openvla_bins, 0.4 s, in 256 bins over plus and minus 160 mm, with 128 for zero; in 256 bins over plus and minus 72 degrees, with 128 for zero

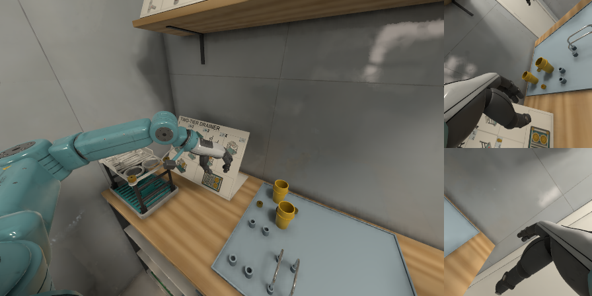R 540 219 173, 27 72 64, 51 -67 54, 96, tips 15 -12 123, 24 105 124, 6 106 125. L -16 73 506, 13 71 69, -98 22 -4, 36, tips 15 -21 125, 24 -72 125, 7 -72 125. Base. Head 34 29. Camera 508, 0 -87 -49

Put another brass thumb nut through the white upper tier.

128 128 128 128 128 128 255 128 128 128 128 128 128 128 128 128 147 126 142 125 118 120 97 128 128 128 128 128 128 128 128 128 128 128 128 128 128
